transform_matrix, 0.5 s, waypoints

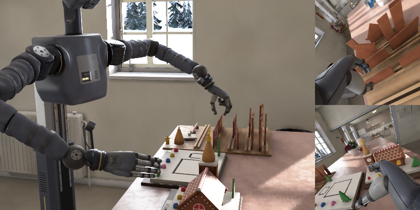R 533 -234 1024, 13 89 -44, 98 -4 20, 96, tips 15 -12 123, 21 106 124, 4 106 125, -13 107 122, -28 104 102. L 462 559 1012, 0 0 -100, -96 -29 0, 30, tips 14 -24 124, 23 -69 125, 7 -70 125, -10 -40 66, -22 -39 59. Base. Camera 1211 -1238 1480, -51 83 -22, 85 52 -2
right matrix: -0.158 0.979 0.129 0.533 0.460 -0.042 0.887 -0.234 0.873 0.200 -0.444 1.024; gripper: 0.096; thumb: 0.015 -0.012 0.123; index: 0.021 0.106 0.124; middle: 0.004 0.106 0.125; ring: -0.013 0.107 0.122; little: -0.028 0.104 0.102
left matrix: 0.292 -0.956 -0.001 0.462 -0.956 -0.292 0.003 0.559 -0.003 0.000 -1.000 1.012; gripper: 0.030; thumb: 0.014 -0.024 0.124; index: 0.023 -0.069 0.125; middle: 0.007 -0.070 0.125; ring: -0.010 -0.040 0.066; little: -0.022 -0.039 0.059
base: 0.000 0.000 0.000

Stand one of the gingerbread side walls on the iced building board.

right matrix: -0.158 0.979 0.129 0.533 0.460 -0.042 0.887 -0.235 0.873 0.200 -0.444 1.024
left matrix: 0.284 -0.959 -0.001 0.462 -0.959 -0.284 0.003 0.560 -0.003 0.000 -1.000 0.979; gripper: 0.018; thumb: 0.015 -0.030 0.124; index: 0.023 -0.062 0.125; middle: 0.007 -0.062 0.125; little: -0.021 -0.039 0.059
